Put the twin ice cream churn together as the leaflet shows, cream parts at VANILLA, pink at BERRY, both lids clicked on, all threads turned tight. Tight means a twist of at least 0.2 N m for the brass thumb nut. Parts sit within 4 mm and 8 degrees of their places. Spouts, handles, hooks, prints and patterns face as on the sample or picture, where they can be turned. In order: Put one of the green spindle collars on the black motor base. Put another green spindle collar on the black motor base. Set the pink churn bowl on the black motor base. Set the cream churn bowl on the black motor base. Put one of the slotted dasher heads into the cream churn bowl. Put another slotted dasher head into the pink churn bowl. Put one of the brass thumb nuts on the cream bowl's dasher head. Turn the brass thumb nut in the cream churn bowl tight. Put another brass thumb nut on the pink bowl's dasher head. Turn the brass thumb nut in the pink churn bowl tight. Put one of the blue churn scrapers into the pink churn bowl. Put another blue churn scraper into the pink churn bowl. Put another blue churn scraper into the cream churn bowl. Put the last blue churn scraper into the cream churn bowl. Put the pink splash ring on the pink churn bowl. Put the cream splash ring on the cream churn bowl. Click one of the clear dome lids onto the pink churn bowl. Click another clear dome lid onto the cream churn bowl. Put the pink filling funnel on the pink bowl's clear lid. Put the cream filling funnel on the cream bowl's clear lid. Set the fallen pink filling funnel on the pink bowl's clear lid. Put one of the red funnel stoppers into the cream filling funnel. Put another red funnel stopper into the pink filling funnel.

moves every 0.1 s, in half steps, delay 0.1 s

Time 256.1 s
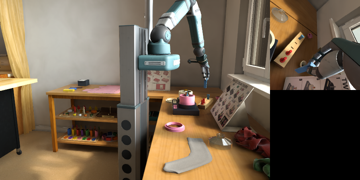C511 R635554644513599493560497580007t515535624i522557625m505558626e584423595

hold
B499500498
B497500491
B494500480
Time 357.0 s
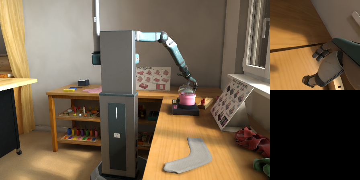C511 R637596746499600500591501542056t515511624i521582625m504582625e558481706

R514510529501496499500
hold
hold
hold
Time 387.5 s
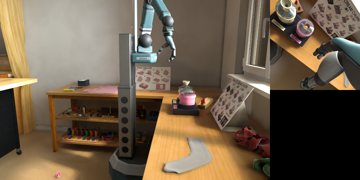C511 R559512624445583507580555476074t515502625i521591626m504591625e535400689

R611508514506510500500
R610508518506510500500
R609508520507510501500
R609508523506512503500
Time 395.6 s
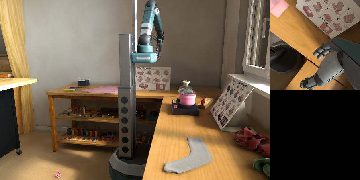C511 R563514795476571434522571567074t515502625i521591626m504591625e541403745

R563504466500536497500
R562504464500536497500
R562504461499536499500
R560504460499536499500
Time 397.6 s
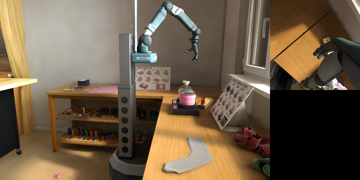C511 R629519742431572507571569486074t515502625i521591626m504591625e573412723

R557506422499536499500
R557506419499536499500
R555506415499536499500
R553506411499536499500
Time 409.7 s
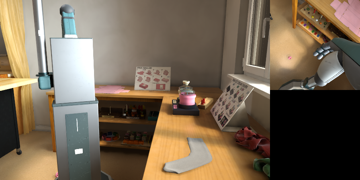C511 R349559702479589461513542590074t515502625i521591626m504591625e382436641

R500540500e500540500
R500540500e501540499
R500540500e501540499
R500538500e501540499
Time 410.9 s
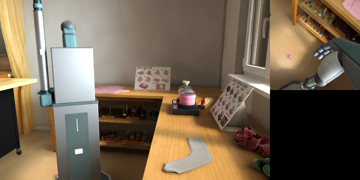C511 R349586702479589461513543590074t515502625i521591626m504591625e382463641

R500542500e500542500
R500542500e500542500
R500540500e500542500
R500542500e500542500
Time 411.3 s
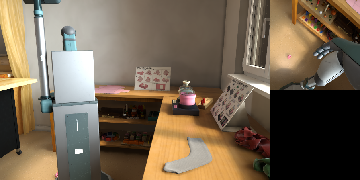C511 R349595702479589461513543590074t515502625i521591626m504591625e382472641

R500542500e500542500
R500540500e500542500
R500540500e500540500
R500540500e500540500
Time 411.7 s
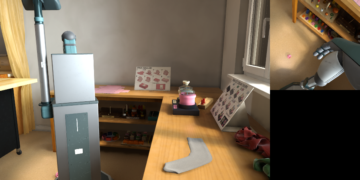C511 R349603702479589461513543590074t515502625i521591626m504591625e382481641

R500540500e500540500
R500538500e501540499
R500532500e503538494
R500524500e502534491
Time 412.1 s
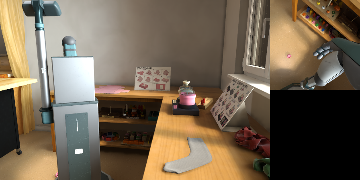C511 R349612702479589461513543590074t515502625i521591626m504591625e383489640

R500518500e503524494
R500512500e500512500
hold
hold
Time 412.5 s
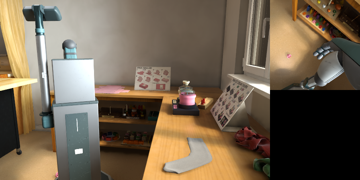C511 R349615702479589461513542590074t515502625i521591626m504591625e383492639

hold
hold
R500504500
R500508500e500510500
R500516500e501518499
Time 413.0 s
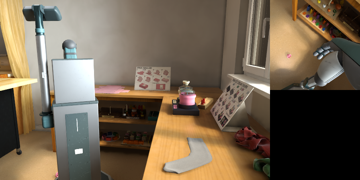C511 R349616702479589461513543590074t515502625i521591626m504591625e383493640

R500524500e501526499
R500532500e500532500
R500538500e500538500
R500544500e500542503
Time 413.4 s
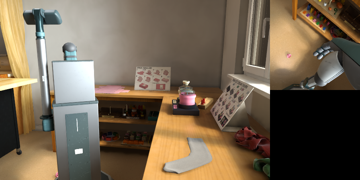C511 R349623702479589461513543590074t515502625i521591626m504591625e383500640

R500552500e497544506
R501552501e497546506
R501548501e500544503
R500542500e500542500
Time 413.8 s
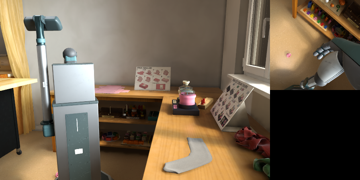C511 R349633702479589461513543590074t515502625i521591626m504591625e382509641

R500542500e500540500
R500538500e501540499
R501540499e501540499
R500538500e501540499
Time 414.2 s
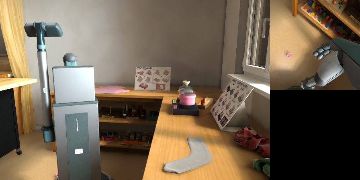C511 R349642702479589461513543590074t515502625i521591626m504591625e382518641

R500542500e500542500
R500542500e500542500
R500544500e499542501
R500542500e500542500
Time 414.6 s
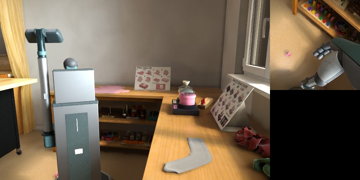C511 R349651702479589461513542590074t515502625i521591626m504591625e382527641

R500540500e501542499
R500542500e500542500
R500542500e500542500
R500540500e501542499
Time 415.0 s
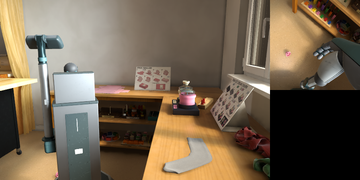C511 R349660702479589461513543590074t515502625i521591626m504591625e382536641

R500542500e501542499
R500544500e499544501
R500542500e500542500
R500540500e500542500
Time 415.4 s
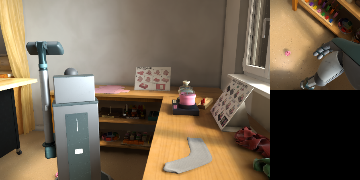C511 R349669702479589461513543590074t515502625i521591626m504591625e382546641

R501542501e500542500
R501542501e500542500
R500542500e500542500
R500540500e501540499
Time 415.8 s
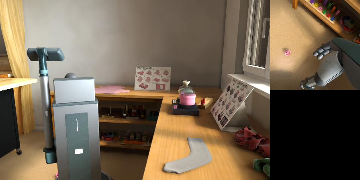C511 R349678702479589461513542590074t515502625i521591626m504591625e382555641

R500540500e500540500
R500540500e500540500
R500542500e500542500
R500542500e500542500
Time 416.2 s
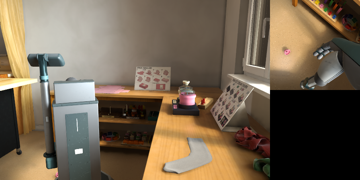C511 R349687702479589461513542590074t515502625i521591626m504591625e382563641

R500540500e500542500
R500538500e501540499
R500532500e503538494
R500524500e502532491
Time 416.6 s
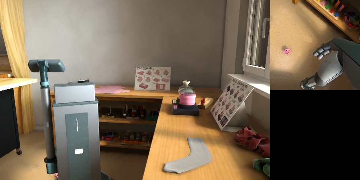C511 R349695702479589461513543590074t515502625i521591626m504591625e383572640

R500516500e503522494
R500510500
hold
hold
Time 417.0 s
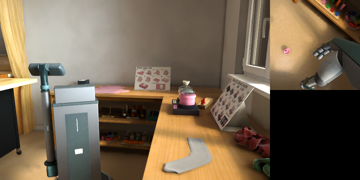C511 R349697702479589461513542590074t515502625i521591626m504591625e383575639

hold
hold
B501500505
B503500514
B505500526
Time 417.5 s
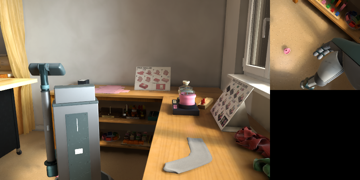C511 R347698701479589460512542590074t515502625i521591626m504591625e382575640

B507500536
B509500545
R499500499 B511501554
B513501562
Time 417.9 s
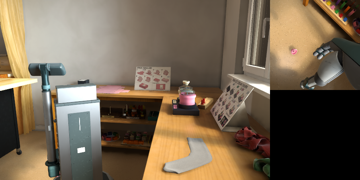C511 R332698697484589458500543591074t515502625i521591626m504591625e375575640

B514501568
B515501572
B516501577
B517501580
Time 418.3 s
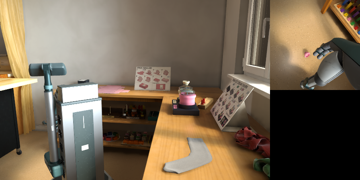C511 R309698686494589456481543588074t515502625i521591626m504591625e363575640

B517501582
B516501582
B516501581
B516501578
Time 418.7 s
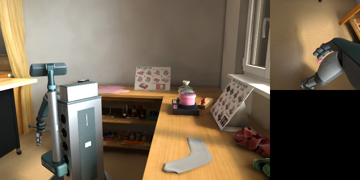C511 R287698668505589455460543581074t515502625i521591626m504591625e350575636

B516501574
B514501569
B513501562
B511501554
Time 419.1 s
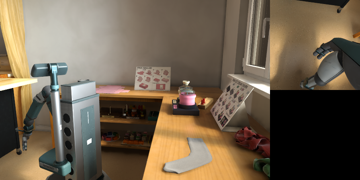C511 R271698649514589457444543571074t515502625i521591626m504591625e340575630

B509501545
R500500500 B507501535
B505501524
B503500514
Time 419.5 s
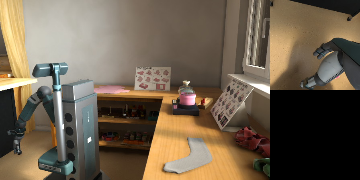C511 R265698637518589459437543565074t515502625i521591626m504591625e335575626

R501500501
hold
hold
hold
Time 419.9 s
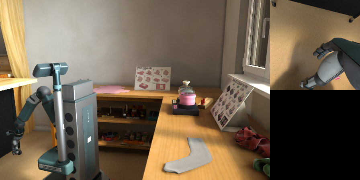C511 R265698636519589459436542564074t515502625i521591626m504591625e335575626

hold
Rt500498500i499503500m500492498
Rt500493500i497508500m500469487
Rt500488499i495512499m501458468
Rt500488498i495511498m502463456
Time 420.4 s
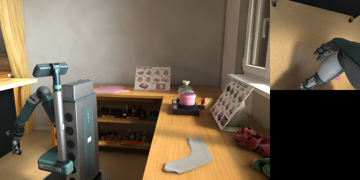C511 R265698636519589459436542564070t515496625i519599626m504562612e335575626

hold
hold
Rm501498493
Rm500500495
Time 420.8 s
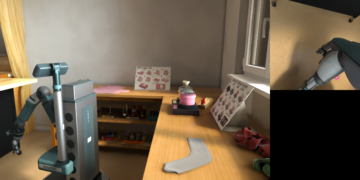C511 R265698636519589459436542564071t515488623i515605624m506543578e335575626

Rm500500496
hold
hold
hold
R514516515502506504500t501509501i500490501
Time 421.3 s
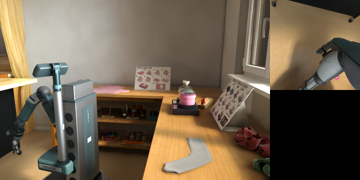C511 R265698636519589459436542564071t515488623i515605624m506543574e335575626

R527536533500514508500
R539554549502524513500t500508501i500493501
R547564561502528515500
R553568567504530517500t500507501i500494501m500500499
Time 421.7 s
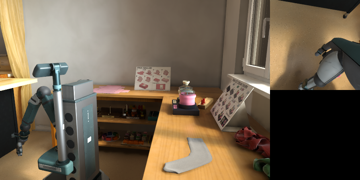C511 R271708646505591459444537574057t515497624i515596626m506543574e333576631

R554570568505532515500t500501500i499500500m501500500
R556572569505532515500t500505501i500496501m500500499
R557572571507532517500t500499500i500502500m500500501
R557570571507532517500t500505500i500496500m500500499
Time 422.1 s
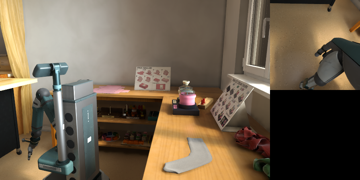C511 R282723659484592463459528587052t515501625i515592626m506543574e326583643

R557570571508532515500t500509500i500491500m500500497
R556572569508534515500t500512500i500488500
R557574568508534515500t500495499i500505499m500500501
R557572568508532515500m500500503
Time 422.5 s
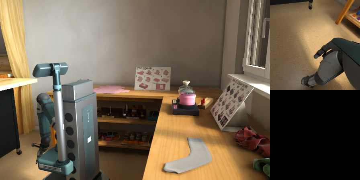C511 R292738674466590473478520595039t515509625i515584626m506543571e319598661

R557572568511532515500
R556574569511532515500
R556574567511532515500t500498500
R554572565512530514500
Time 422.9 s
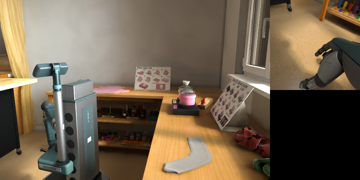C511 R302753688452587488499513599054t515500624i515594625m506543574e320619679

R554574565512530514500
R554574565512528514500
R544556550510522509500
R524526524
